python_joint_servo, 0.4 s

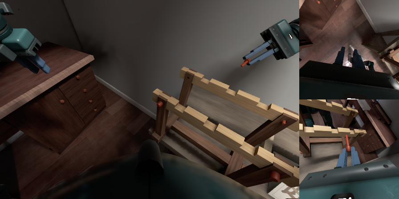R joints 84 54 -67 52 -47 111 -135, 500 -348 1129, -18 80 -58, 61 55 57, 13. L joints 101 72 -79 110 91 -97 38, 446 350 1126, 26 -1 -97, 0 -100 1, 26. Torso joints 427. Base. Head 0 48. Camera 109 1 1353, 67 0 -74, 0 -100 0
right.servo_j([1.474, 0.950, -1.176, 0.905, -0.828, 1.940, -2.348])
right.gripper.move(0.013)
left.servo_j([1.764, 1.258, -1.382, 1.920, 1.596, -1.688, 0.661])
left.gripper.move(0.026)
torso.move(0.427)
base.move(0.000, 0.000, 0.000)
head.move(-0.001, 0.837)

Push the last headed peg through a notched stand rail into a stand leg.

right.servo_j([1.473, 0.953, -1.175, 0.908, -0.827, 1.939, -2.347])
right.gripper.move(0.000)
left.servo_j([1.765, 1.258, -1.382, 1.923, 1.596, -1.689, 0.663])
left.gripper.move(0.027)
base.move(0.025, 0.042, 0.054)
head.move(-0.003, 0.835)
